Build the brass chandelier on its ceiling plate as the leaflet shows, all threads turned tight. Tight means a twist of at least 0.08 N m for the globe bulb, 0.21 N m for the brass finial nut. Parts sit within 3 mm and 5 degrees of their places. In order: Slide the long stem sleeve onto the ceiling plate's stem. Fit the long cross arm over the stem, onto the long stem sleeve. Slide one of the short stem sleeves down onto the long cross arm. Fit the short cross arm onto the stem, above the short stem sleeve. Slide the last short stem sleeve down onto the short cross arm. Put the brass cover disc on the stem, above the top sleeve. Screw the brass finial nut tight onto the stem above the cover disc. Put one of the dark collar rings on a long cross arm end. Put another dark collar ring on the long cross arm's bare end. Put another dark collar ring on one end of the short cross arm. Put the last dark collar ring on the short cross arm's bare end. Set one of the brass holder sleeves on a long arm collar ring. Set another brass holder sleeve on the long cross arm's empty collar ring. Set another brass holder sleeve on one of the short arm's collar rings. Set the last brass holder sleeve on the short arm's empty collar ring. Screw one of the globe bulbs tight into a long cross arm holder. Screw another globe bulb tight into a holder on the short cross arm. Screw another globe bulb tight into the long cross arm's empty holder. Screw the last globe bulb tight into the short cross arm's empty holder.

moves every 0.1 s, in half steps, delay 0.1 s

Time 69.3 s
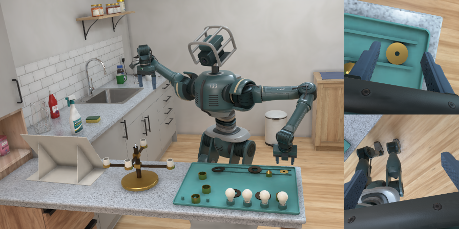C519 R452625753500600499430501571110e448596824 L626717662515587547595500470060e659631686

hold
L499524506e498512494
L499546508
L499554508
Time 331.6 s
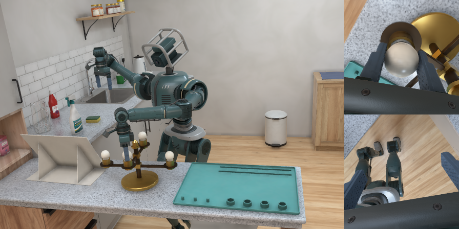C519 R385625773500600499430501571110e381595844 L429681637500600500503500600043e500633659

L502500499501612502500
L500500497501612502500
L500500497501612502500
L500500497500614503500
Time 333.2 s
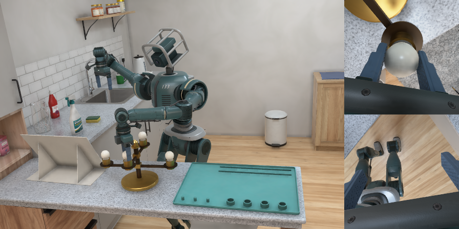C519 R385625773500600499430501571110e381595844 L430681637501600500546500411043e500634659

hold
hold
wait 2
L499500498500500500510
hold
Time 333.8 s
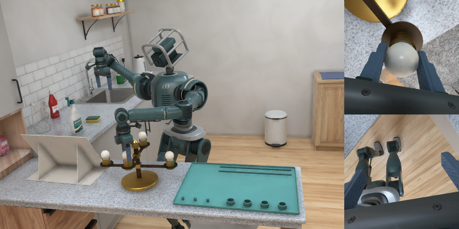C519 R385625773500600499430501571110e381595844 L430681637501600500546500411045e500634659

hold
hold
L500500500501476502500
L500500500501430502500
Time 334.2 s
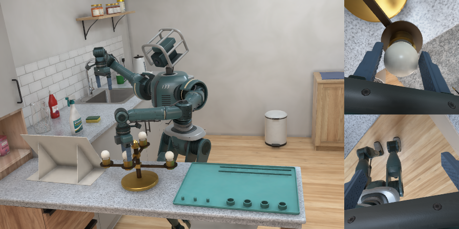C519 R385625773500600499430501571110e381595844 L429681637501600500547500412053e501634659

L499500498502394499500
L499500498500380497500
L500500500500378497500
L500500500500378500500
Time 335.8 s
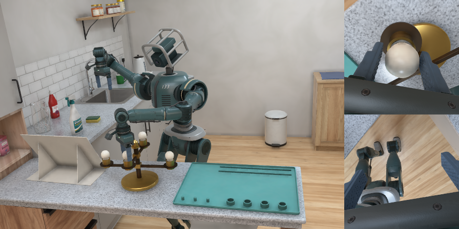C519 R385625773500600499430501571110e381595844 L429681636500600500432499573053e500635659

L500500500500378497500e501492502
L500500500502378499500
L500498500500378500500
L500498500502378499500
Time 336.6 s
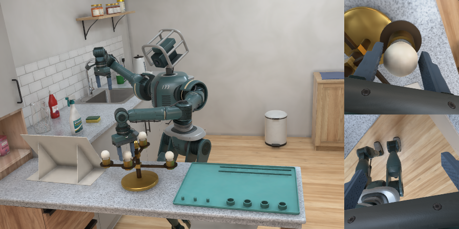C519 R385625773500600499430501571110e381596843 L429681636500600500420500441053e500634659

hold
hold
hold
hold
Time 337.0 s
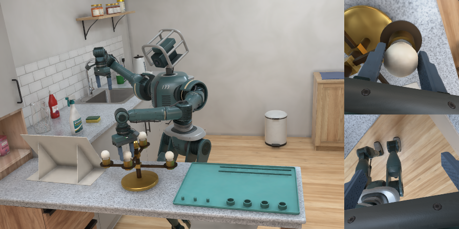C519 R385625773500600499430501571110e381596843 L430681637500600501419500441044e501634659

L499500498498520501500
L499500498498564501496
L499500498498600501500
L499500498500614503500
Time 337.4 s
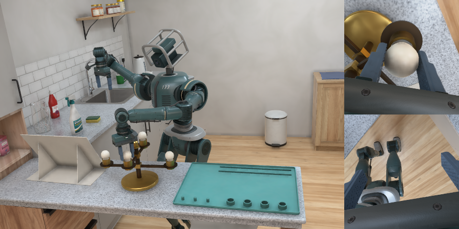C519 R385625773500600499430501571110e381596844 L430682636500600501406501467043e500635659

L499500498500616503500
L499500498498616504500
L499500498499614506500
L500500500501614504500
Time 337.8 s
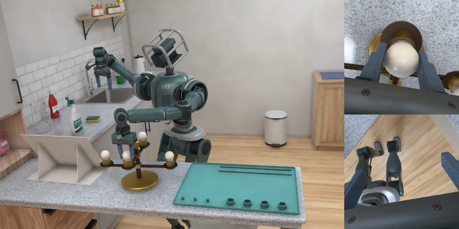C519 R385625773500600499430501571110e381596844 L429682636501600500412501548043e500635659

L500500500501616504500
L500500500501616504500
L500500500501614502500
L502500499501614502500
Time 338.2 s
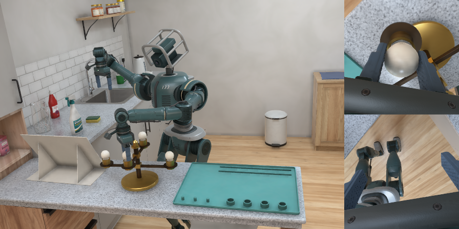C519 R385625773500600499430501571110e381596844 L429682637500600499477501597043e500635659

L502500499501616502500
L502500499501616502500
L500500497501614502500e497492500
L500500497500614503500
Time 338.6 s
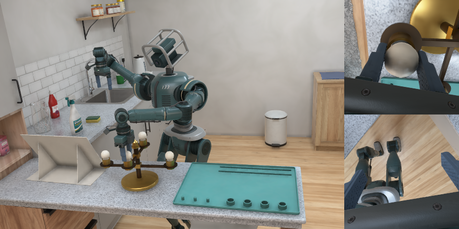C519 R385625773500600499430501571110e381595844 L429682637500600500557500582043e500635659

L500500497498616501500
L500500497498616501500
L500500497498604501500
L499500496500580503500
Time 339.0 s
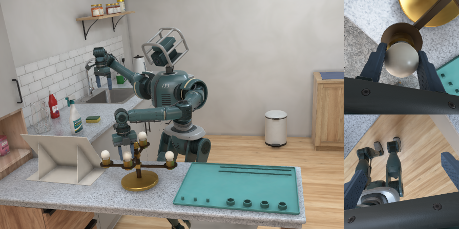C519 R385625773500600499430501571110e381595844 L429682637501600501599499513043e500634659

L499500496500562503500
L499500496500554503500
L499500496498552504500
L497500497498554504500
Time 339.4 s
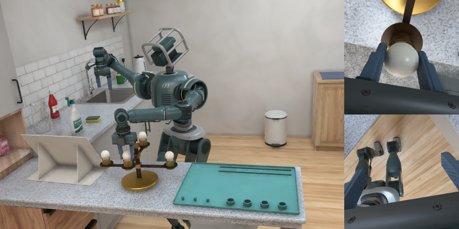C519 R385625773500600499430501571110e381595844 L430682637501600501595499468043e500634659

L497500497500554503500
L497498497500554503500
L497498497500544503500
L499498498501524502500
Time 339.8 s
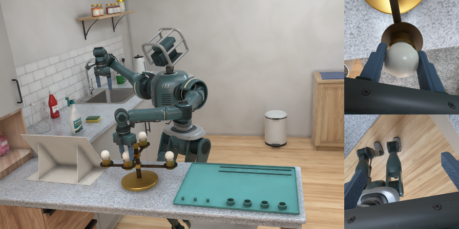C519 R385625773500600499430501571110e381595844 L429682636500600500576500435044e501634659

hold
L501498502500504500500
hold
hold
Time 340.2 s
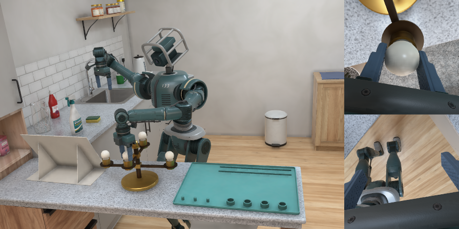C519 R385625772500600499430501571110e381594844 L429682636500600500572500431043e500634659

L501498502500502500516
hold
hold
hold
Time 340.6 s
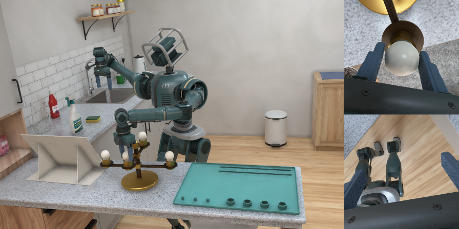C519 R385625773500600499430501571110e381594844 L429682637500600500572500430058e501634659

L499490498
L502468499
L506440498498498501500
L516414494494496505500
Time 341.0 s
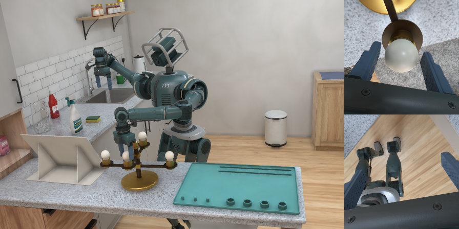C519 R385625772500600499430501571110e381594844 L430677636500600500571500430059e501631659

L541414487489492512531
L576438476484486518500
L601468466479482522500
L612492463478480526500
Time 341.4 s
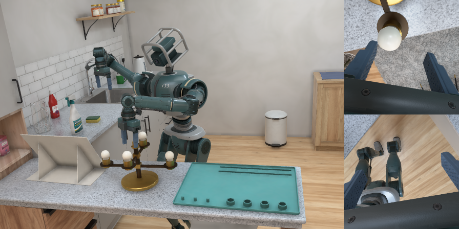C519 R385625773501600499430501571110e381595844 L441662633490599490577501436078e520628657

L610504467479480528500
L607510469482482525500
L591510475487486519500
L564508481492492512500
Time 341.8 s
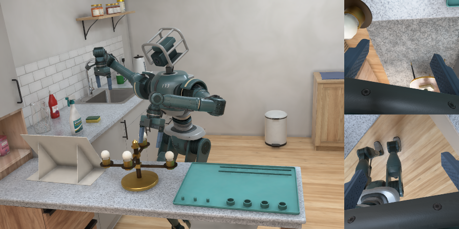C519 R385625773500600499430501571110e381595844 L464663626474593473584507446090e549633662

L538504490495496507500
L519502495
L507500496
hold
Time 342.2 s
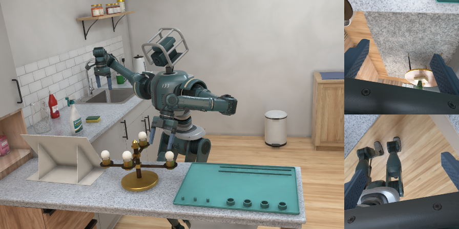C519 R385625773500600499430501571110e381595844 L471664624471591469585510448090e555634665

hold
hold
hold
hold
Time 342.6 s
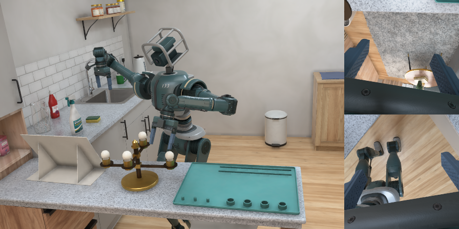C519 R385625773500600499430501571110e381595844 L471664624471591469585509448090e555634665

hold
hold
hold
hold
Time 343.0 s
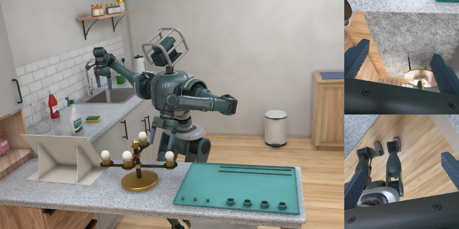C519 R385625773500600499430501571110e381594844 L471664624471591469585509448090e555634665

done
